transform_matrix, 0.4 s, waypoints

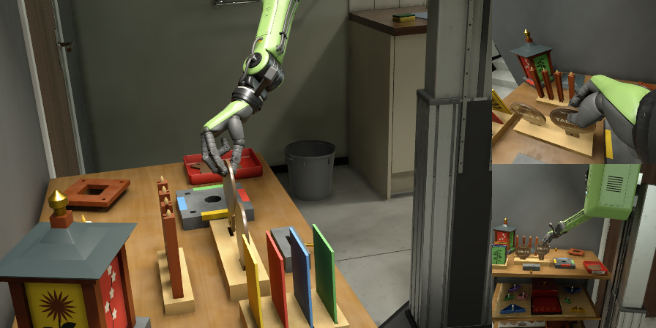R 333 -651 167, 54 7 -84, 13 -99 0, 1, tips 15 38 124, 24 53 125, 6 54 125, -10 42 56. Camera 1460 -637 603, -93 2 -36, 4 100 -6
matrix: 0.831 0.131 0.540 0.333 0.109 -0.991 0.072 -0.651 0.545 -0.001 -0.839 0.167; gripper: 0.001; thumb: 0.015 0.038 0.124; index: 0.024 0.053 0.125; middle: 0.006 0.054 0.125; ring: -0.010 0.042 0.056

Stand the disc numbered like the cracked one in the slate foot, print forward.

matrix: 0.839 0.096 0.535 0.389 0.081 -0.995 0.051 -0.543 0.538 0.001 -0.843 0.207; gripper: 0.000; thumb: 0.019 0.056 0.117; index: 0.022 0.044 0.122; middle: 0.006 0.047 0.121; ring: -0.010 0.043 0.056
